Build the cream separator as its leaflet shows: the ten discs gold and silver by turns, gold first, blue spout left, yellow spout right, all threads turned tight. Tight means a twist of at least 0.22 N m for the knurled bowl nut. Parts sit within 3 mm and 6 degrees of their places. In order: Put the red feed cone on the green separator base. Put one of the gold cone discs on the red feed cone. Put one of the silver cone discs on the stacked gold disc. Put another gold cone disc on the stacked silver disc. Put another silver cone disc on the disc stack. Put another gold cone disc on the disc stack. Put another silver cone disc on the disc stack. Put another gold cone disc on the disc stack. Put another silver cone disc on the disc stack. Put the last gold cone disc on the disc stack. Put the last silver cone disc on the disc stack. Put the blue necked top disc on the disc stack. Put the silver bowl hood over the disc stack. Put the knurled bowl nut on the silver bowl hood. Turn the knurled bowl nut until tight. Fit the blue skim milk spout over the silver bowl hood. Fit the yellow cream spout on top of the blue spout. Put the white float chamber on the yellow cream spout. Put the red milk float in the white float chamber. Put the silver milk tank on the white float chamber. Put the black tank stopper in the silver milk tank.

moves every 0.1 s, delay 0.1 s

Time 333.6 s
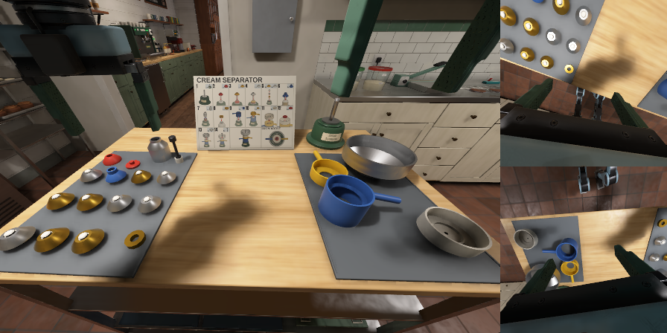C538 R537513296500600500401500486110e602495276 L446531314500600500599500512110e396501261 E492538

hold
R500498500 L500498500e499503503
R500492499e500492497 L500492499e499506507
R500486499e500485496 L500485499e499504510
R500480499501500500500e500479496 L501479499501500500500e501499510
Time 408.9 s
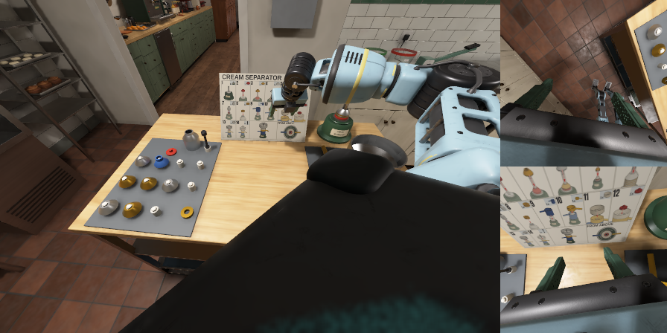C548 R524591397493587550599500514073e597539336 L358559241500600500577500564110e377525170 E460548

R436514474500487500500e464491518
R436514474500487501500e460492517
R436513474500488501500e456495516
R436514473500488500500e451498515
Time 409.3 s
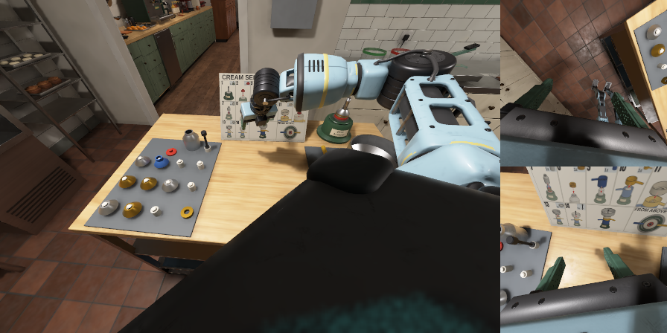C548 R499596387485587548595500530073e584537342 L358559241500600500577500564110e377525170 E460548

R436514473500487500500e450499512
R436513473499487501500e450499508
R436512474500487501500
R437513473500488500500
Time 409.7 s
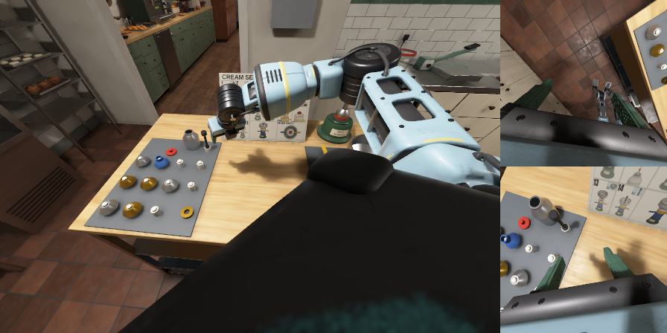C548 R471602376476587544588500548073e563536347 L358559241500600500577500564110e377525170 E460548

R437514473500488500500
R436513473500487500500e446508494
R436513473500487501500e445508490
R437513473500488501500e446510486
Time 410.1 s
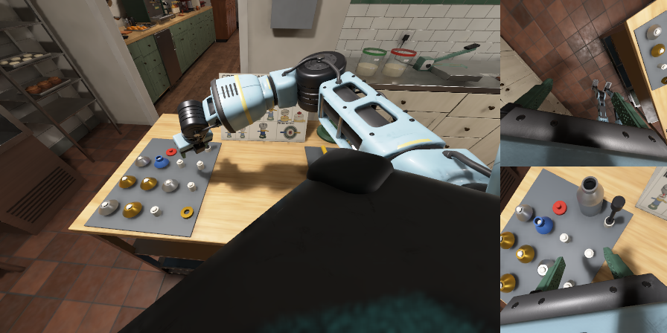C548 R443608364469587538577500563073e538539346 L358559241500600500577500564110e377525170 E460548

R438513474500488500500e447514482
R438513474501487500500e447516477
R441514475501488501500e451518473
R447514478500490501500e456519471
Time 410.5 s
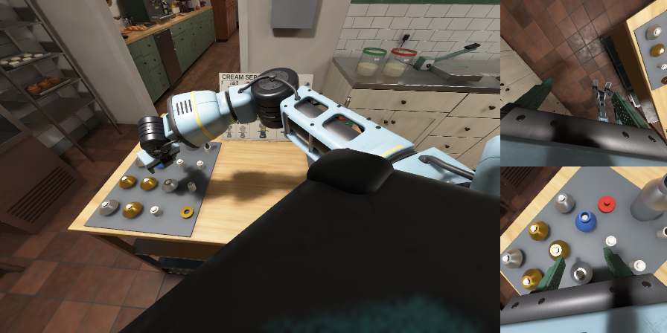C548 R416614352462587532564500576073e515545338 L358559241500600500577500564110e377525170 E460548

R462516484500493500500
R476516491501495500500
R489511498501497501500
R497507500
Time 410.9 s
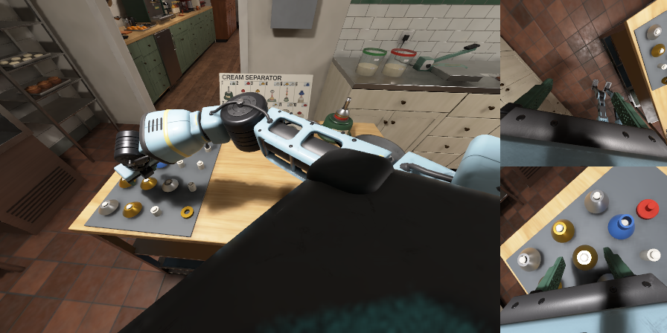C548 R401620345459587528557500582073e499552328 L358559241500600500577500564110e377525170 E460548

R500503501
hold
hold
hold
hold
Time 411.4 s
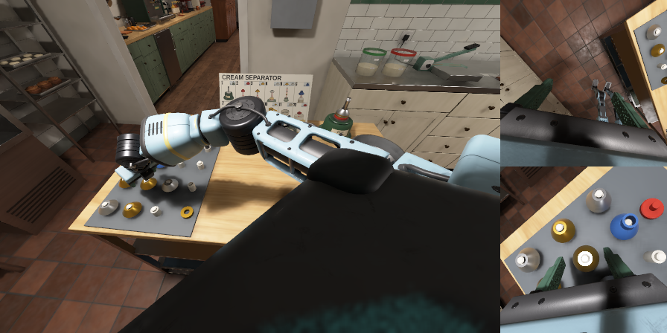C548 R401622346459587528556500583073e499554327 L358559241500600500577500564110e377525170 E460548

R500509500
R499518500
R499522500
R499518501
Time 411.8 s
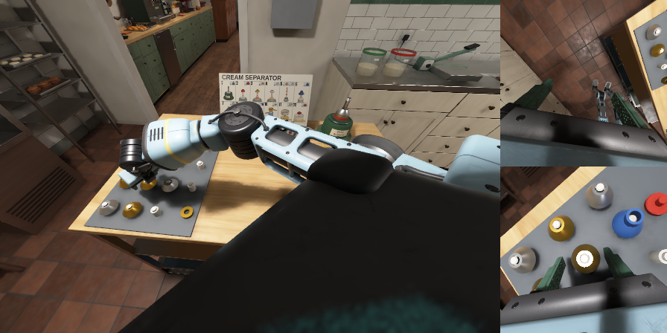C548 R401627346459587528556500583073e498556326 L358559241500600500577500564110e377525170 E460548

R499512500
R500506500500500500482
hold
hold
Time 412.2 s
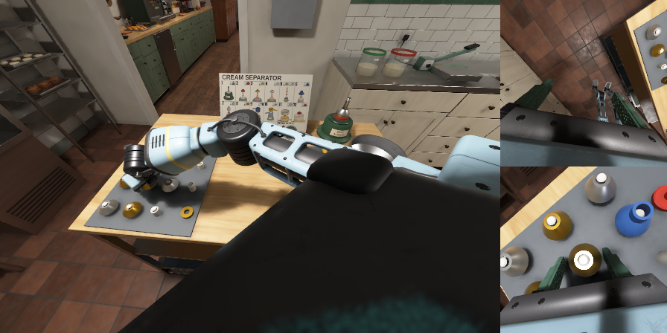C548 R401631346459587528556500583062e497560324 L358559241500600500577500564110e377525170 E460548

hold
hold
R500500500500500500494
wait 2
R500488500
R501476501
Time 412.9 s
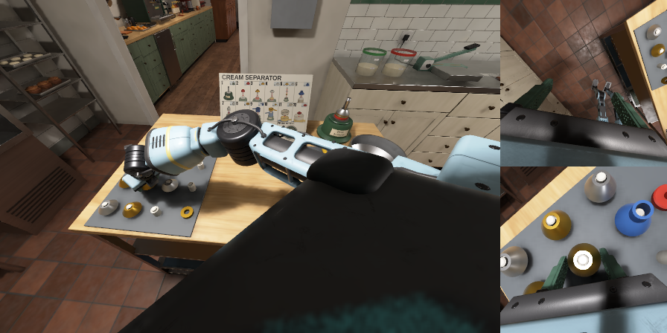C548 R401631346459587528556500583059e497560324 L358559241500600500577500564110e377525170 E460548

R506472503500501500500
R515476506500503500500
R532479514500507500500
R548482521499510500500e541477530
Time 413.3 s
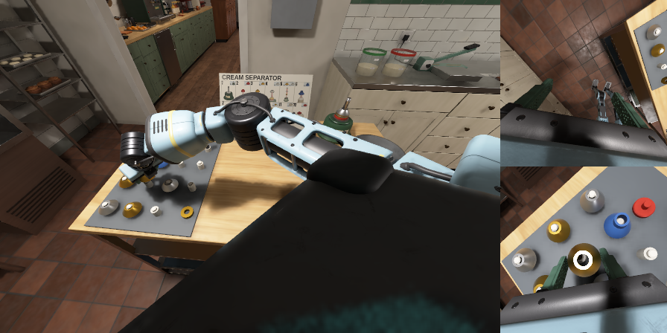C548 R406620348459586530559500581059e501553329 L358559241500600500577500564110e377525170 E460548

R558485525499511500500e548478530
R561487526500511499500e550482526
R561489526500512499500e551486521
R561490526499512499500e552488517
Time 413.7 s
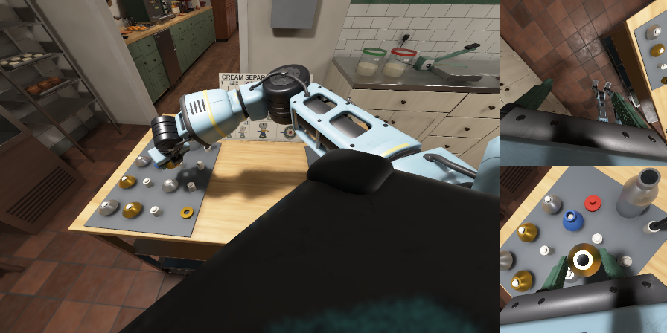C548 R434612360466586537573500568059e526542343 L358559241500600500577500564110e377525169 E460548

R561489526499512500500e553489513
R562490526500512500500e553491509
R562489526500512499500e553492505
R562490526500512499500e552495502
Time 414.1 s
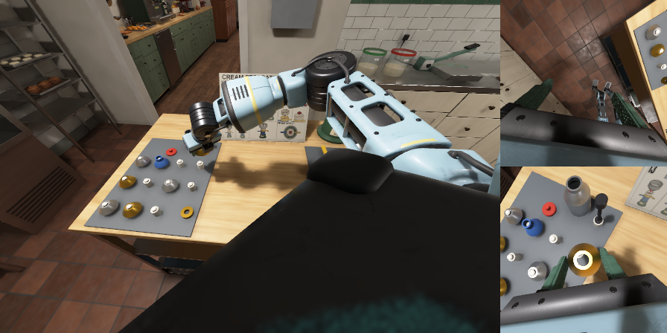C548 R457608370471586542583500556059e544539347 L358559241500600500577500564110e377525170 E460548

R562491526500512499500e553495498
R562489526500512500500e551497495
R561488526500512500500e549499492
R562492525499512499500e548501489
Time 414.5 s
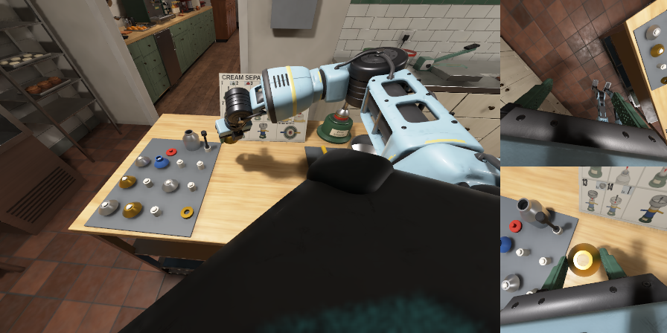C548 R484603381479586546592500540059e567537347 L358559241500600500577500564110e377525169 E460548

R561487526500512500500
R561489525500512500500
R562490525500512499500
R561488526500512499500
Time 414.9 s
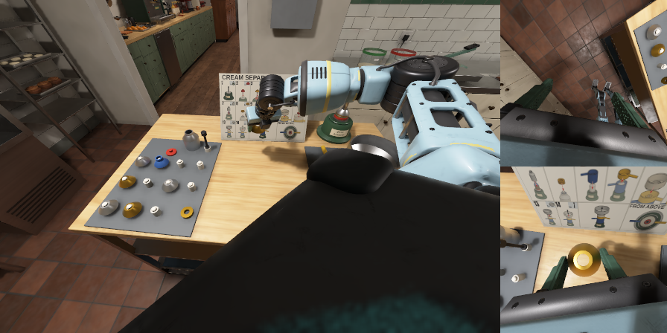C548 R514598393489587549598500521059e591539339 L358559241500600500577500564110e377525170 E460548

R561489525500512499500
R561489525500512500500
R562489525500512500500
R562489525500512500500
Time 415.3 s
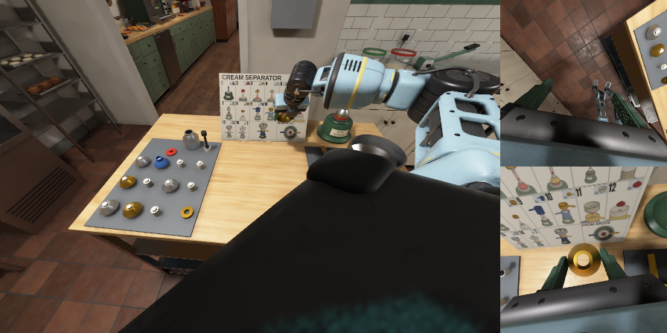C548 R537594403497587549600501506059e601542333 L358559241500600500577500564110e377525170 E460548

R561489525501512499500
R561489524501512499500
R562489524500512499500
R561489524500512500500
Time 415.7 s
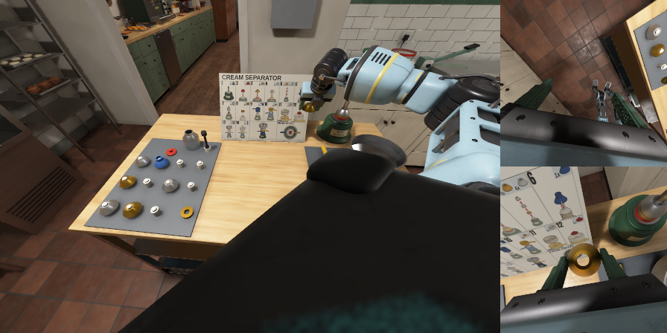C548 R564589414506587549599500488059e609544327 L358559241500600500577500564110e377525170 E460548

R561489524500512500500
R561489525500512499500
R559490524501512499500
R555492522501511499500
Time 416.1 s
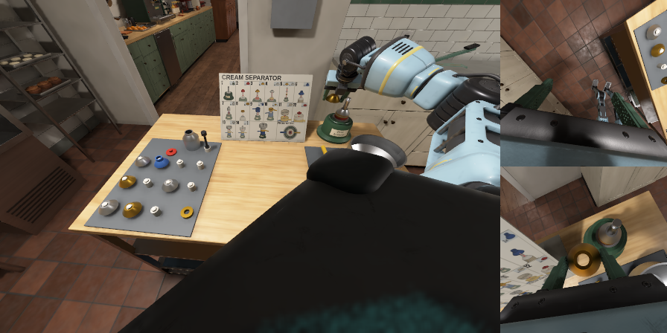C548 R590585424514587547596500471059e610544326 L358559241500600500577500564110e377525170 E460548

R545497518501509499500e491493509
R533501513501506499500e491494508
R518507508501504499500e495498505
R506514503e498502503
